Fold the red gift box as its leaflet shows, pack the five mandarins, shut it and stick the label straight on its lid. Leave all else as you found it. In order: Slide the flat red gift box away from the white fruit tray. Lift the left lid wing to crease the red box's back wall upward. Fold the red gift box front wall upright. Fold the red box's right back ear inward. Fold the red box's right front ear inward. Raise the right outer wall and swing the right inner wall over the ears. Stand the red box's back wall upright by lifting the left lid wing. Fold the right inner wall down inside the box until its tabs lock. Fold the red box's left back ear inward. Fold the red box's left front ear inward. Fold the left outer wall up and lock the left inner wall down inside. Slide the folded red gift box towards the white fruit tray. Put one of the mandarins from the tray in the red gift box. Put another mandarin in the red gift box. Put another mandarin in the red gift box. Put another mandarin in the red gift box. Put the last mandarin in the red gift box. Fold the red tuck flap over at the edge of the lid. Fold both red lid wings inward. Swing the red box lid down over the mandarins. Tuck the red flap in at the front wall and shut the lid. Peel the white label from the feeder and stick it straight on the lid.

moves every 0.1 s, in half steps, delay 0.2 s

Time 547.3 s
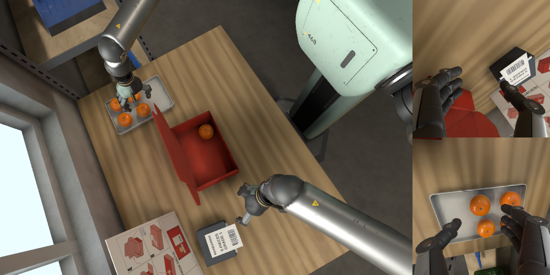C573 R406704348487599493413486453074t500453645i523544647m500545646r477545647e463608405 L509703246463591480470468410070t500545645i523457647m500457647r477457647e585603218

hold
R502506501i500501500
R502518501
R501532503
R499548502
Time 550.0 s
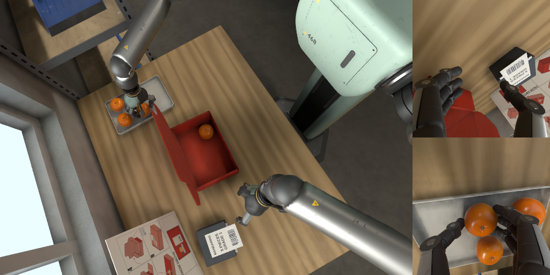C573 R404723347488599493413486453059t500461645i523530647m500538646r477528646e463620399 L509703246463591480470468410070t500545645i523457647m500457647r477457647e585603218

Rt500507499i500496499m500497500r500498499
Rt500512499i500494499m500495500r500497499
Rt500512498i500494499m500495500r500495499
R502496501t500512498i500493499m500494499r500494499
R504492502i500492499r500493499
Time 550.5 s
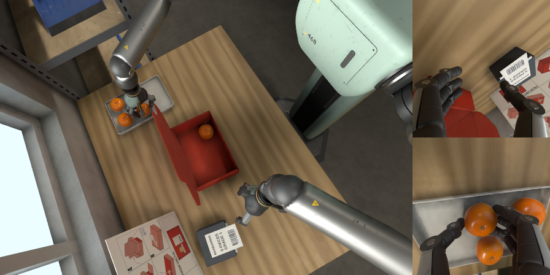C573 R404723347488599493413486453055t500463645i523529647m500536647r477527646e463620399 L509703246463591480470468410070t500545645i523457647m500457647r477457647e585603218

R504482502m500494499
R504468502
R504444502e501464503
R505426503
R507428504
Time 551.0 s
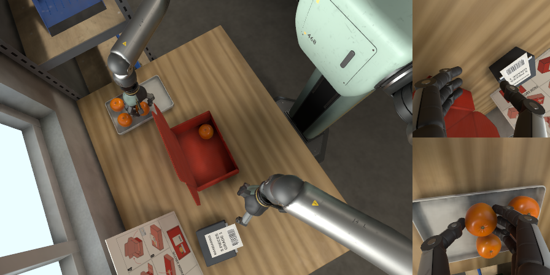C573 R404716348488599493413486453053t500464645i523528647m500535646r477525647e463615401 L509703246463591480470468410070t500545645i523457647m500457647r477457647e585603218

R505442503
R504468502
hold
hold
hold
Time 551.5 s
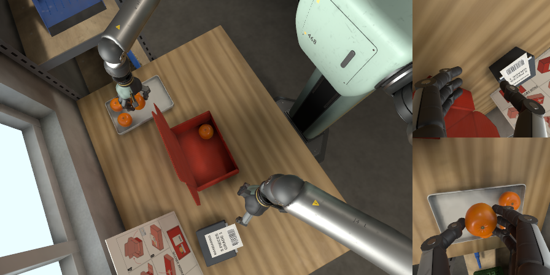C573 R405704348487599493413486453053t500464645i523528647m500535646r477525647e463608404 L509703246463591480470468410070t500545645i523457647m500457647r477457647e585603218

hold
hold
R504496500
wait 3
R512486511499490502500
R525472525500474504500
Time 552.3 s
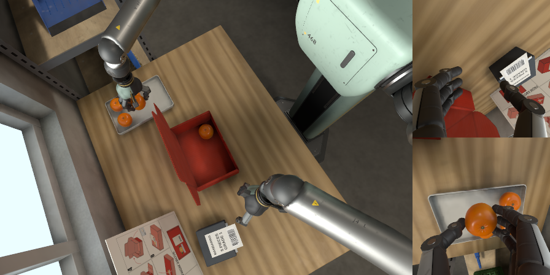C573 R405704348488599493413486453053t500464645i523528647m500535646r477525647e463608404 L509703246463591480470468410070t500545645i523457647m500457647r477457647e585603218

R540454543500454509500
R557444554500438512500e520456600
R570442552506426515500e528454598
R576448540510420515500e528464577
R579462518515418515500e522472547
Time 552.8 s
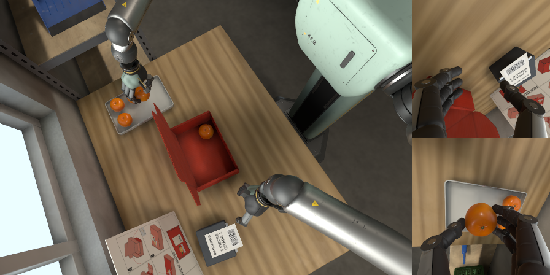C573 R415694357483598488439480423053t500464645i523528647m500535646r477525647e468598427 L509703246463591480470468410070t500545645i523457647m500457647r477457647e585603218

R578478500520418513500e513472514
R580492476527418513500
R580502455530420512500
R579514432530424507500
R572522414530430503500e482478371
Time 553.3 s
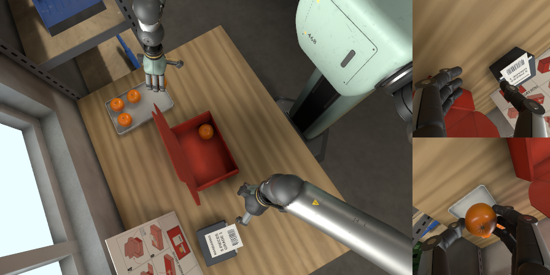C573 R436688357478597491514494401053t500464645i523528647m500535646r477525647e470591429 L509703246463591479470468410070t500545645i523457647m500457647r477457647e585603218

R567528400529436498500e489484350
R557528392524446493500e500500342
R548522385518456487500e510510353
R539520387513466484500
R527530405506476485500
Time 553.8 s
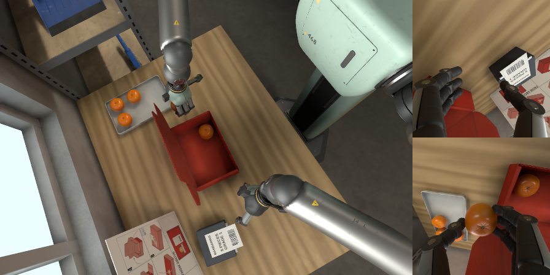C573 R454695332481598504568516429053t500464645i523528647m500535646r477525647e469588390 L509703245463591480470468410070t500545645i523457647m500457647r477457647e585603218

R516544426502484488500
R504560456499490493500
R499572481499496497500
R496570498
R497560501e501540482
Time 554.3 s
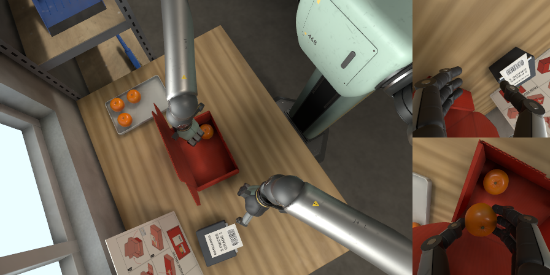C573 R459708311491599507581511443053t500464645i523528647m500535646r477525647e471600370 L509703245463591480470468410070t500545645i523457647m500457647r477457647e585603218

R498546504e502526488
R501532503
R501518503
R501508503
hold
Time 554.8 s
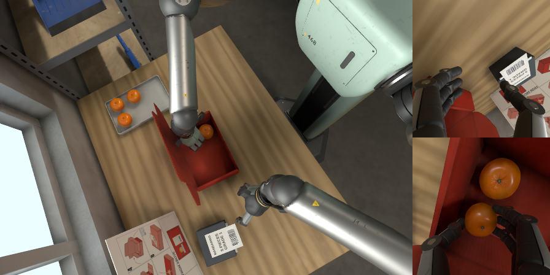C573 R459721310491599507581511443053t500464645i523528647m500535646r477525647e471607367 L509703245463591480470468410070t500545645i523457647m500457647r477457647e585603218

hold
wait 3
R498496504
hold
hold
hold
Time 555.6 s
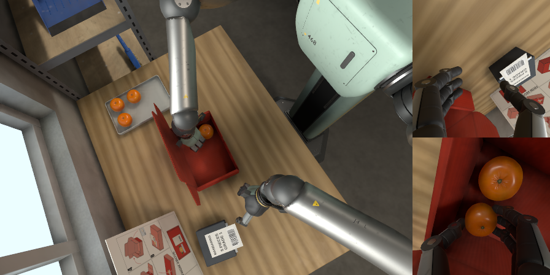C573 R458722310491599506581511443053t500464645i523528647m500535646r477525647e471608367 L509703245463591480470468410070t500545645i523457647m500457647r477457647e585603218

Rt500506499i500496499m500498500r500497499
R501496503t500499500i500499500m500499500r500499500
R501494503i500501500m500501500r500501500
Ri500501500m500501500r500501500
R504496502t500499500i500502500m500502500r500502500
R501492503
R501482503t500495500i500505500m500505500r500505500
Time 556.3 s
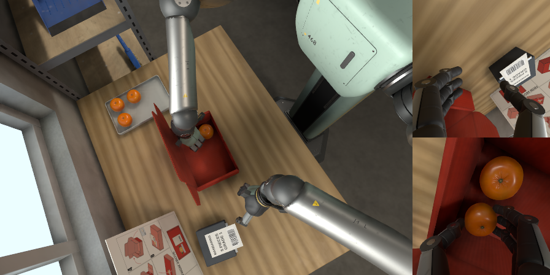C573 R458721310491599506581511443057t500462645i523530647m500536646r477527647e471607368 L509703245463591480470468410070t500545645i523457647m500457647r477457647e585603218

R501472503t500495500i500509500m500505500r500509500
R504450502t500496500i500509500m500504500r500511500
R505428507t500501500i500504500m500499500r500507500
R505414523500498504500t500498500i500504500m500502500r500507500
R505416541501498510500t500495500i500506500m500505500r500508500
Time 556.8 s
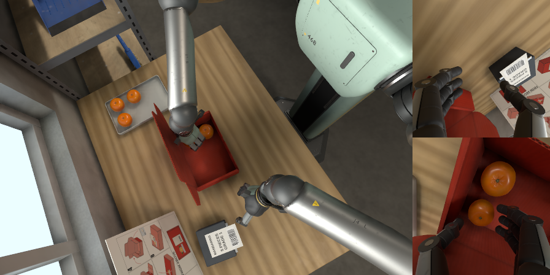C573 R459711311491599506581511443065t500458645i523538647m500541646r477537647e471600371 L509703245463591480470468410070t500545645i523457647m500457647r477457647e585603218

R493434571500496516500i500507500m500506500r500508500e494440565
R477456599497494519500m500504500e487450593
R456480613490492515500
R435498613484492509500e476520651
R417508600480492503500e480558669
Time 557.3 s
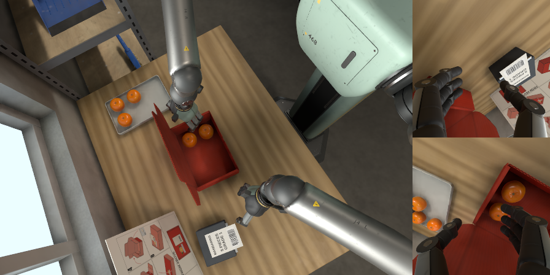C573 R454696331477597502582520446074t500453645i523545647m500545647r477545647e469587394 L509703245463591480470468410070t500545645i523457647m500457647r477457647e585603218

R403516593478492495500e495568657
R393520582480496491500e509552621
R390520572480498491500e511540579
R386520562483498493500e506530542
R384518557487498495500e499528511
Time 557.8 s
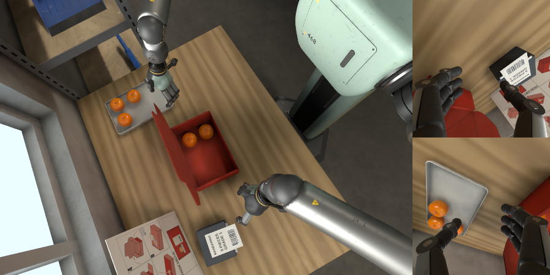C573 R426700354481596481585506448074t500453645i523545647m500545647r477545647e468600430 L509703246463591480470468410070t500545645i523457647m500457647r477457647e585603218

R386512549489498499500e491534491
R395510545494500499500e487536474
R422508534497502501500e487522465
R450502520
R476498510
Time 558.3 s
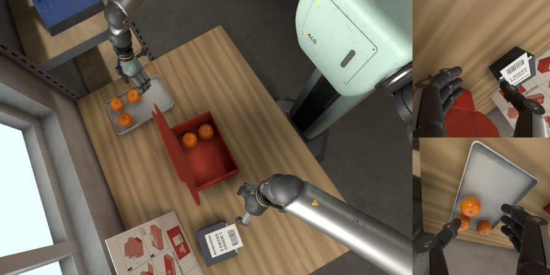C573 R397704367485595473586499448074t500453645i523545647m500545647r477545647e466608429 L509703246463591480470468410070t500545645i523457647m500457647r477457647e585603218

hold
hold
hold
hold
hold
hold
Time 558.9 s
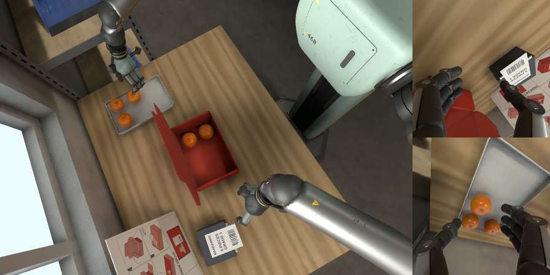C573 R394704369484595474585500448074t500453645i523545647m500545647r477545647e466608427 L509703246463591480470468410070t500545645i523457647m500457647r477457647e585603218

R504498497
hold
hold
hold
R501510498
R498524492
